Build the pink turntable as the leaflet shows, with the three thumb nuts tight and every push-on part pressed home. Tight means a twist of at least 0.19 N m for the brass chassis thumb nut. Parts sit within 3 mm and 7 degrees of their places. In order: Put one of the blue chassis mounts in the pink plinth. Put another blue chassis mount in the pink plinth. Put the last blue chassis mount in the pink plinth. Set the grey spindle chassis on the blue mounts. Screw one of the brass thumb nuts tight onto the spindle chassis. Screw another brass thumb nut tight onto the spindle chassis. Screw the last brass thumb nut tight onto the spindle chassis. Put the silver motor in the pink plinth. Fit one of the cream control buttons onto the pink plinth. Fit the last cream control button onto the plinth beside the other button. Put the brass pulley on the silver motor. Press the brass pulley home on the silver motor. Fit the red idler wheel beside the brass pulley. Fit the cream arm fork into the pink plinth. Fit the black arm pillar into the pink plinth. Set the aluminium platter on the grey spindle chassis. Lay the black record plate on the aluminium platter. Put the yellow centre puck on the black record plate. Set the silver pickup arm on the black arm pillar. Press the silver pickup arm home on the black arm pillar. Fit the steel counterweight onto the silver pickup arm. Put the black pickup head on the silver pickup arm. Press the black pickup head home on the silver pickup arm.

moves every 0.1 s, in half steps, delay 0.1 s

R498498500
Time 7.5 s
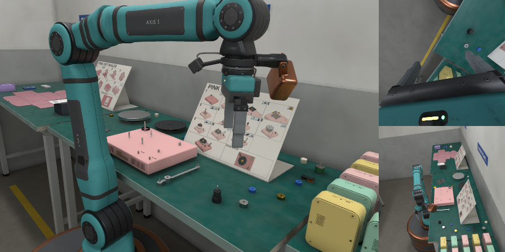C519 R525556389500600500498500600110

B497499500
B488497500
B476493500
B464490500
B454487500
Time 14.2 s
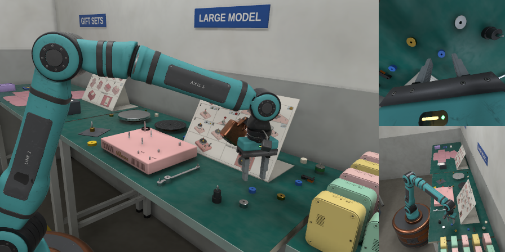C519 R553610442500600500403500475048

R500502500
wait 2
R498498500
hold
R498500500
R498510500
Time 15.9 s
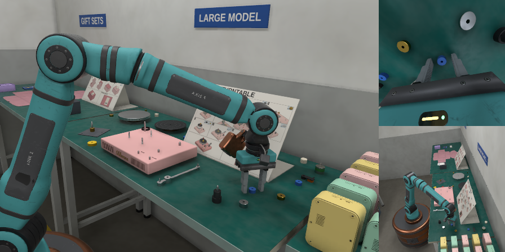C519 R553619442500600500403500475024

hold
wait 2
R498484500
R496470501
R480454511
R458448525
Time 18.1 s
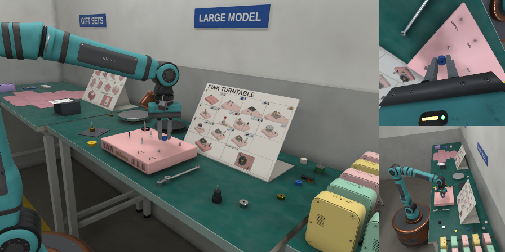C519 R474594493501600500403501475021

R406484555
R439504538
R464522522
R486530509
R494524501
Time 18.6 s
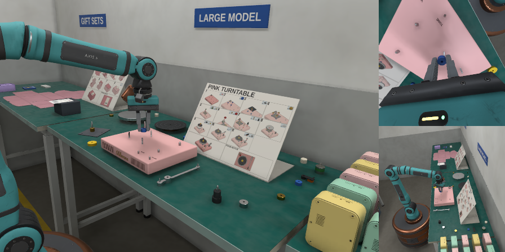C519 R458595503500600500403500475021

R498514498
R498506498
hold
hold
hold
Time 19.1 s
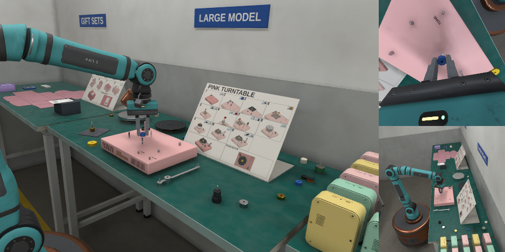C519 R458598503500600500403500475021

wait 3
R496504499
R494512499
R494520499
R496524499
R498526498
R498526500
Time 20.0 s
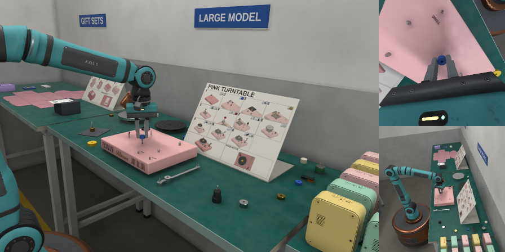C519 R457602503500600500403500475021

R498524500
R498520498
R498512498
hold
hold
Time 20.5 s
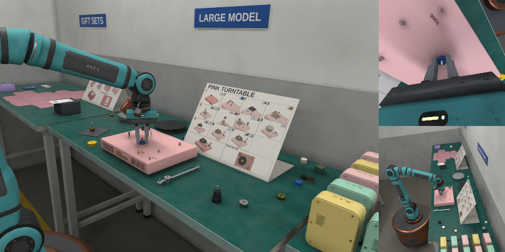C519 R457606503500600500403500475021

R500500500500500500513
hold
hold
R498498498
R498494498
R498484498
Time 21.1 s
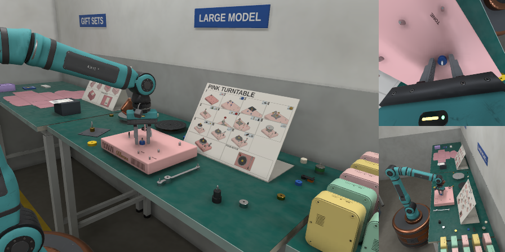C519 R457607503500600500403500475034

R498468498
R502438498500498500500
R509414494500498500514
R531406483500494500500
R556418467500488500500
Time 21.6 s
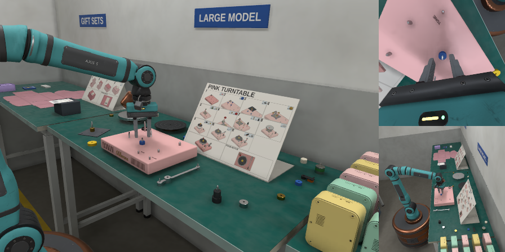C519 R458595503500600500403500474048

R592448451500480500500
R617474438500476500500
R635492432498472500500
R640498431498472498500
R643500432498472498500
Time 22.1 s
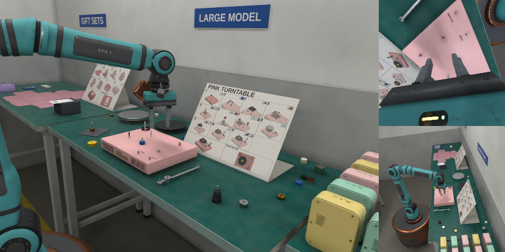C519 R481586491499600501409500458048

R643500434500472498500
R644500438500472498500
R647500442500472498500
R648500445498472498500
R649500449498472498500
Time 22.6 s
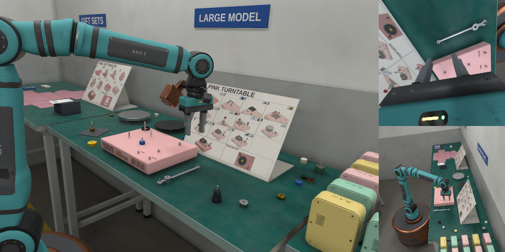C519 R514586477500600501421500439048

R649500453498474498500
R652500457500474498500
R653502461500474498500
R652500463500474498500
R652500467500474498500
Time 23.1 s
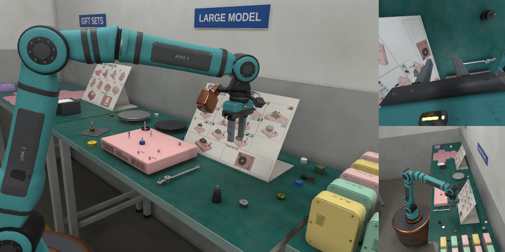C519 R548586466499600501435500424048

R651500469500474498500
R653502471500476498500
R650508474500476498500
R630530478500480498500
R604558481500482498500
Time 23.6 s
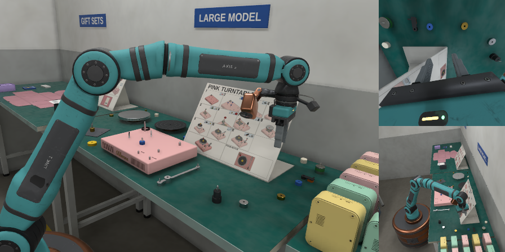C519 R582587459500600501451500413048

R565588488
R536604494500494500500
R512596497
R504572499
R500540500500500498500
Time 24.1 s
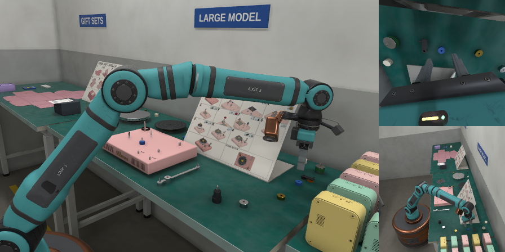C519 R594607457499600501457500410048

R498516500
hold
hold
R500510498
R502524498
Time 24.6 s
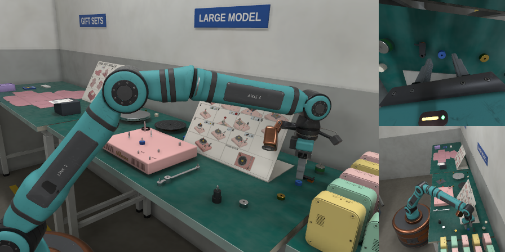C519 R594611457500600500457500410048

R503538495
R502542498
R500532498
hold
hold
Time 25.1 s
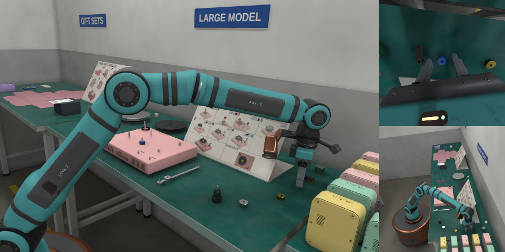C519 R595619457500600500457500410048

hold
R500498498500500500460
R500498500500500500460
R498498500500500500460
R498498500
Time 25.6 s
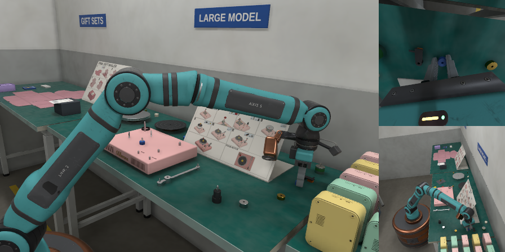C519 R595619457500600500457500410020

hold
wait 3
R498486498
R498470498
R498438498
R498408500
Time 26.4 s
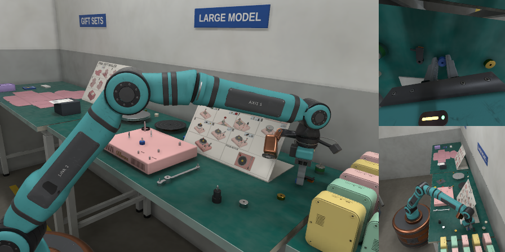C519 R595615456500600500457500410020

R496378501
R490364502
R471370508500504500500
R444392516500508500500
R408426528500512500500
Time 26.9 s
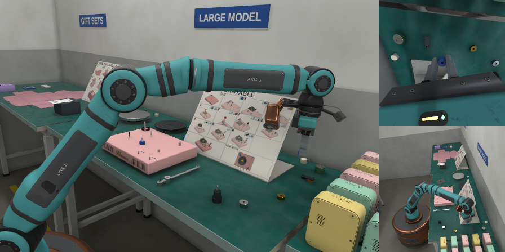C519 R591588458500600500455500411020

R379458536500516500500
R360480543500518500500
R354492546500520500500
R353496548500518500500
R353498550500518502500
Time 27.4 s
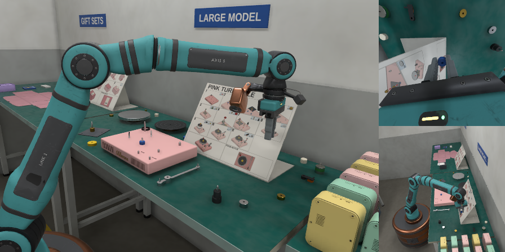C519 R561583468501600500443500418020

R356498552500520502500
R357498556500520502500
R357496560500520502500
R358496562502520502500
R363496565502520500500
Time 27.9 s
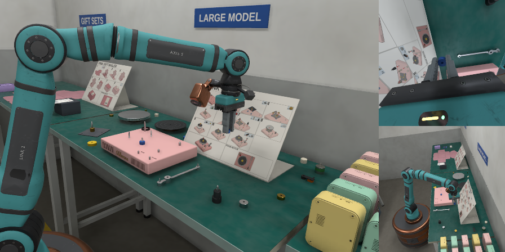C519 R529583482500600499431500427020

R363496567502520500500
R364496570500520502500
R365496574500520502500
R368498578500522502500
R370498581502522500500
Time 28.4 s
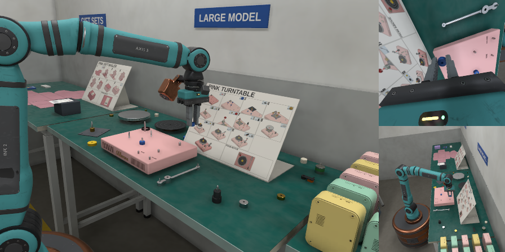C519 R499583498500600499420500440020

R373496583502522500500
R373496585502520502500
R377500584502520502500
R387508582502518502500
R410532565502516502500
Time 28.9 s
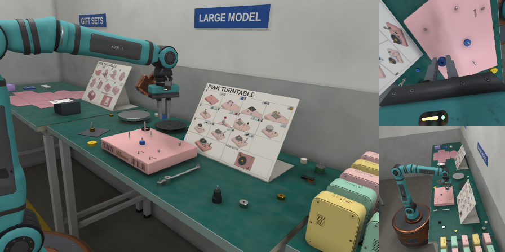C519 R472584518501600499411500454020

R434552547502510502500
R463560526500506502500
R482552512
R495538503
R498526498
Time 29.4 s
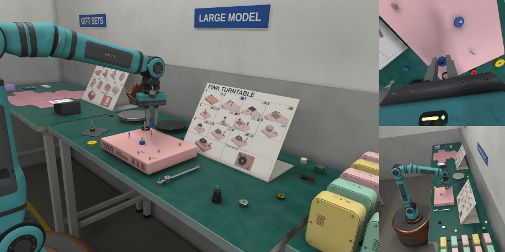C519 R463596524500600499409499458020

hold
R500504498
hold
hold
hold
hold
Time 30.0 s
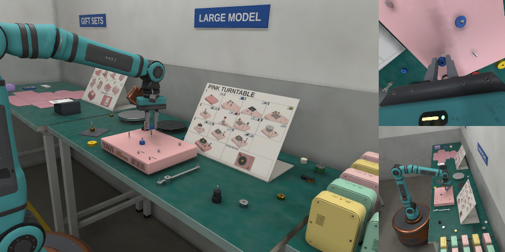C519 R463598524500600500409500458020

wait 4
R498506498
R500518498502500498500
R500528498
R500532498
R498532498
R498528498
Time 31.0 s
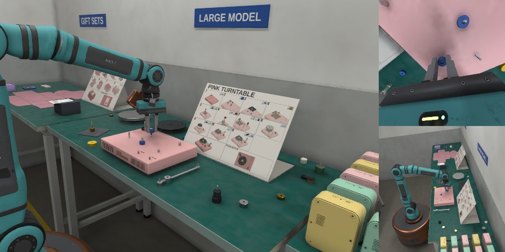C519 R463603524501600500409501458020

R498518498
hold
hold
R498498498500500500514
hold
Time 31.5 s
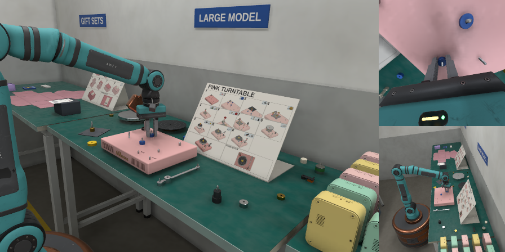C519 R463606524501600500409501458020

hold
hold
R500496498
R500484498
R500470498
R500448500
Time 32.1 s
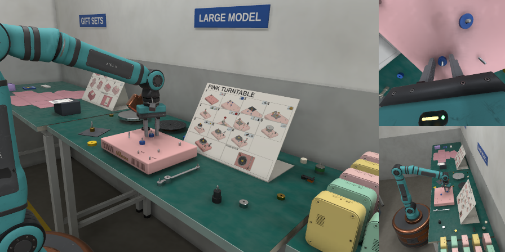C519 R463604524500600500409500458034

R506436507500502500514
R523450522498504498500
R541478540493506497500
R567510563491510498500
R585530582489512496500
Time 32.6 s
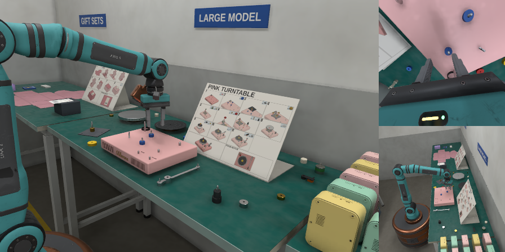C519 R470597531501600497408500461048

R598540593487514495500
R601542597486514493500
R596540592487514495500
R585536582489514494500
R565532562493510495500
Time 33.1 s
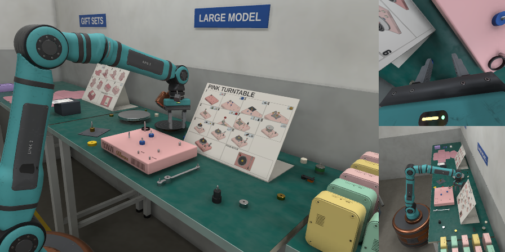C519 R492606551503599486404499472048

R541526540495506497500
R518516519
R506508507
hold
hold
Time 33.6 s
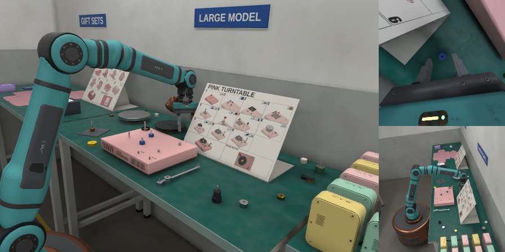C519 R498611557504599484403500475048

hold
R500496498
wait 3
R498510498
R498524498
R498538500
R498542500
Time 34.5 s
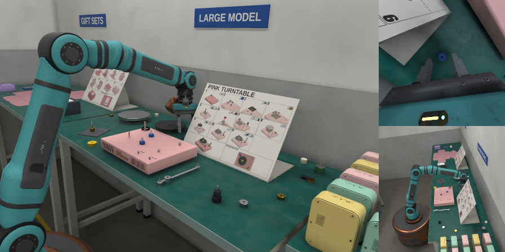C519 R498613557504599484403500475048

R498532498
hold
R500500498
hold
R500498498500500498460
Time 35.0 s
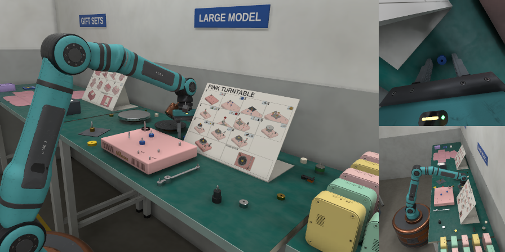C519 R498619557504599484403500475048

R498498498500500498460
R498498498500500500460
R498496498502500500475
hold
hold
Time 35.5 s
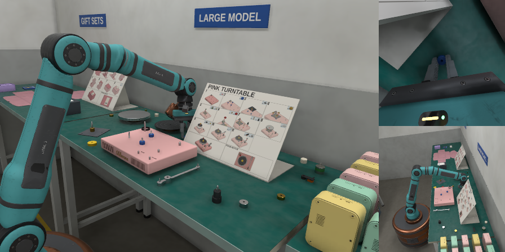C519 R498619557505599484403501475019

hold
hold
R498484498
R495468497
R481450486
R459442472
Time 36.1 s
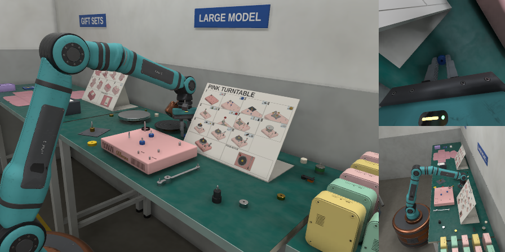C519 R497615557505599484403501475019

R428442450
R401446431
R384450417
R377450412
R375452413
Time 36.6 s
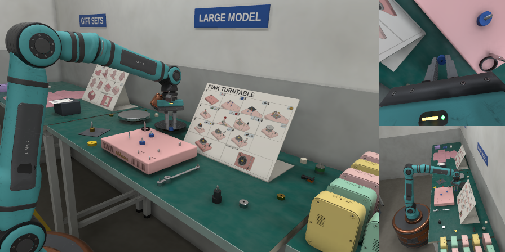C519 R479604544506599484403501474019

R373452413
R375452415
R380454418
R394462427
R414474441
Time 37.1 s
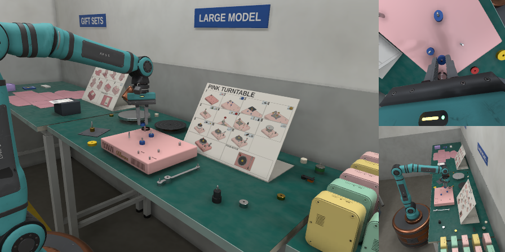C519 R449593524506599485403502474019

R442498459
R468518476
R486528491
R495524497
R498514498
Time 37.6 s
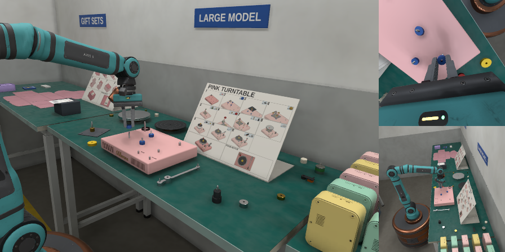C519 R441597519505599484403501475019

hold
R498500498500500500500
hold
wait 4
R500504498
R500512498
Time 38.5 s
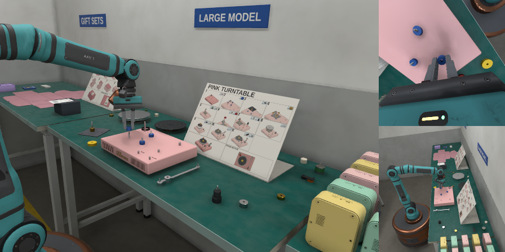C519 R441598519505599484403501475019

R500520498
R498524498
R498526498
R498526498
R500522498
